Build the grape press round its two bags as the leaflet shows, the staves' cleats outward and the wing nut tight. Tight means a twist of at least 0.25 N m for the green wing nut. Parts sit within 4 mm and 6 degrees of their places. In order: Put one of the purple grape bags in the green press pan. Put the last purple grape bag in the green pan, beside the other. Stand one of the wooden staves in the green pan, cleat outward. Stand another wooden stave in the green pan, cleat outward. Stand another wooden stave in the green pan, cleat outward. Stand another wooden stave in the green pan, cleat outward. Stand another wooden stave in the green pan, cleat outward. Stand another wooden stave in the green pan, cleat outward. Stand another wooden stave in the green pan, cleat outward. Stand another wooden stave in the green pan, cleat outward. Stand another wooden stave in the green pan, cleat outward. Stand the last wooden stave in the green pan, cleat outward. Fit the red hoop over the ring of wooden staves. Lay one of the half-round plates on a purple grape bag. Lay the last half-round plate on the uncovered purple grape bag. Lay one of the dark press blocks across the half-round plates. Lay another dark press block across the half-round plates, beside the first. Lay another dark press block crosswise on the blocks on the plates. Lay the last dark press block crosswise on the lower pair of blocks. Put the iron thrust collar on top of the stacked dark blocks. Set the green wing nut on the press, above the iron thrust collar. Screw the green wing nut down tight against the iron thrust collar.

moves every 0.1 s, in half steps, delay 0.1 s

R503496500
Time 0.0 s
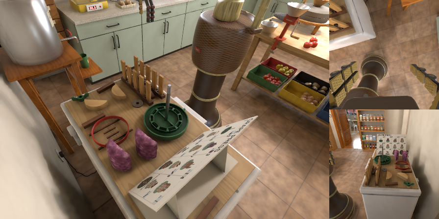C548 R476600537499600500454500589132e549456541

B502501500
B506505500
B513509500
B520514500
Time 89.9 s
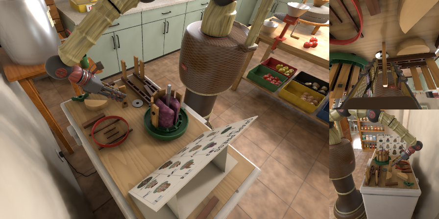C548 R453641401559573535449500586034e488534429

hold
hold
R504496504499500501483
R506496505499500501466
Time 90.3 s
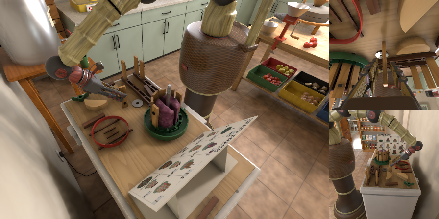C548 R454640401559573535449500586034e488535429

Re500524503
hold
hold
R502496504
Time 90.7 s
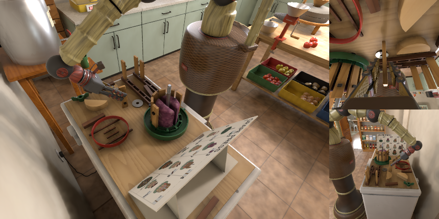C548 R455640402558573535449500586021e489534429

hold
hold
hold
R503492503
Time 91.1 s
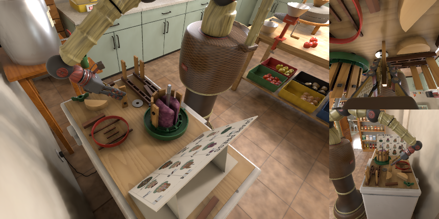C548 R454640402558573535449500586011e489534430

R503480503
R503468503499496501500
R503464503495484506500
R506470500491468513500
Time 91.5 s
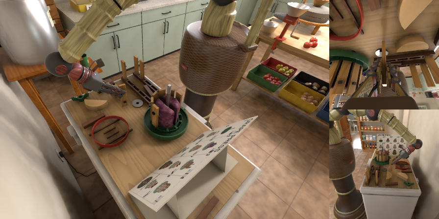C548 R455637402557574535447500585011e489531430

R508474497485454519500
R510476495481448520500
R510478498477444519500
R507480501475442518500
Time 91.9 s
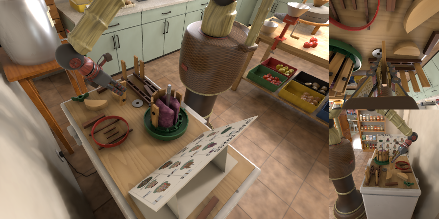C548 R456632401535584541423500564011e498516428

R506482503471442517500
R506484500468442514500
R507488501466442510500
R506492503463442507500
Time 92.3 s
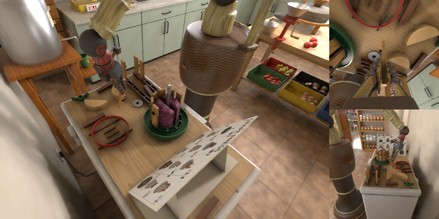C548 R457630400510594532404500528011e510498431

R504496504459442503500
R504500504458442499500
R504508504457444493500
R502514504457448490500
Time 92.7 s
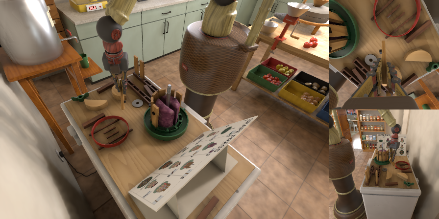C548 R458631400500600503402501482011e516486443

R499522504456452486500
R497526503454456482500
R499536501453464478500
R497540500453474478500
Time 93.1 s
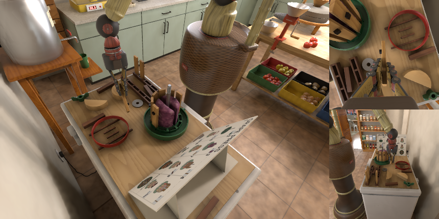C548 R458635401512597479411501455011e511488450

R499544499455486477500
R499542499458496477500
R500544500464500477500
R501544501465502479500
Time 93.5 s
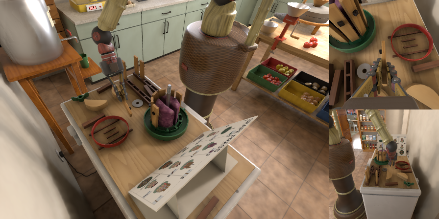C548 R457645400529584454415500447011e500503457

R503540500468502481500
R500534500473502485500
R500520500483502489500
R503506500491502495500
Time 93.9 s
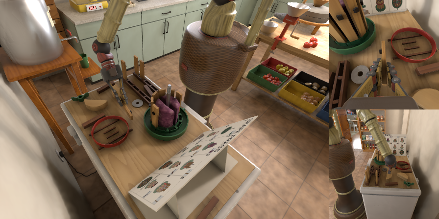C548 R457653400538570439415500447011e491519462

Re519538506
R504496501
hold
hold
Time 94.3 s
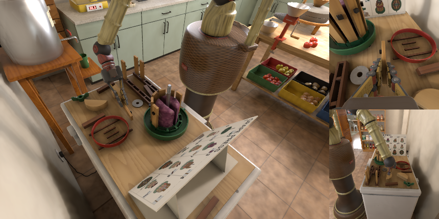C548 R457654400538568438415500447011e490521463

hold
R500498500
hold
hold
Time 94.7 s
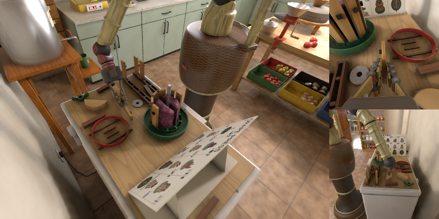C548 R457654400539568438415500447011e490522463

hold
R501504501
R501510501
R503516500
R501514501500500500527
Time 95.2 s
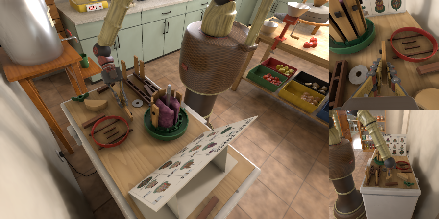C548 R457656400539568438415500447011e489523462

R503508503
hold
hold
hold
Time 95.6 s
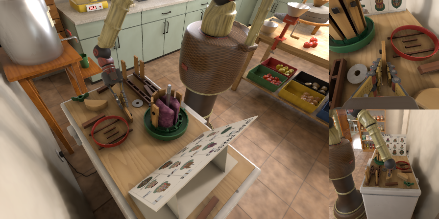C548 R457658400539568438415500447014e489525462

hold
hold
hold
R503496500501500501500
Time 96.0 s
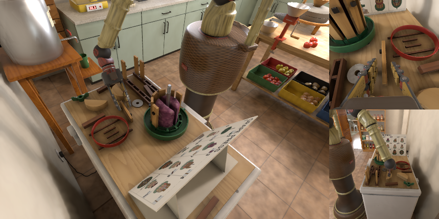C548 R457658400539568438415500447038e489525462

R503494500513498509500
R504490498529498519500
R505486494546498530500
R510486493558500535500
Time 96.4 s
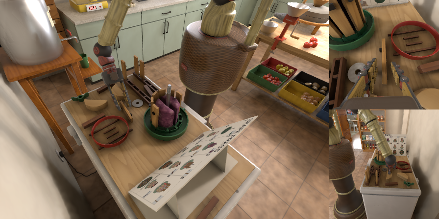C548 R457657400533578447415500447038e492520460

R510484490564500537500
R507486490564500540500
R504490490559498539500
R504494490555498535500
